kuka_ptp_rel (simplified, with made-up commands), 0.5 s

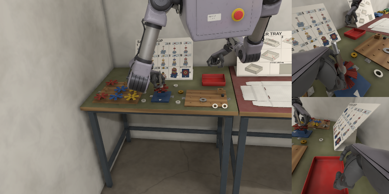R joints 18 2 82 42 -92 -39, 482 -152 866, -34 22 -92, 62 78 -4, 21, tips 15 22 108, 23 71 109, 5 43 74, -11 40 66, -27 37 59. L joints -17 21 114 55 -73 -21, 320 232 848, -26 -31 -91, -82 57 4, 12, tips 16 -27 108, 22 -62 110, 5 -45 63, -12 -43 56, -28 -40 51. Torso joints 553. Base. Camera -994 308 1494, 88 2 -47, -4 -99 -10

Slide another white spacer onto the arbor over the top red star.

R: GRIP(21.0)
L: PTP_REL {A1 -0.07, A2 0.17, A3 0.30, A4 0.06, A5 -0.06, A6 0.26}
L: GRIP(13.2)
L: SET_thumb({thumb_x -1.1, thumb_y 7.1, thumb_z 2.1})
L: SET_index({index_x 1.0, index_y -7.1, index_z 3.1})
